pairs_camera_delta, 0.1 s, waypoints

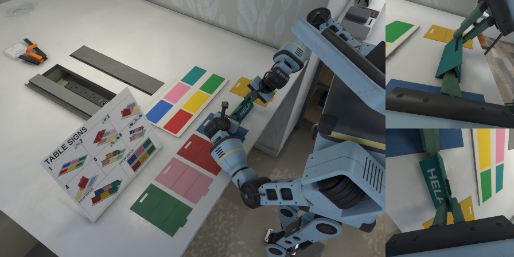R 254 -136 1523, -42 32 85, -70 -71 -8, 13. L 191 -49 1508, 49 -24 84, 83 43 -36, 0. Base. Camera 1141, 0 -64 -77

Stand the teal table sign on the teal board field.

R: position x=+0 y=-4 z=-3 rotation rx=-0.2 ry=+0.2 rz=+0.2 | L: position x=-3 y=+3 z=-6 rotation rx=-0.9 ry=-0.1 rz=+0.1 | base forward=+0 left=+0 turn_left=+0.0
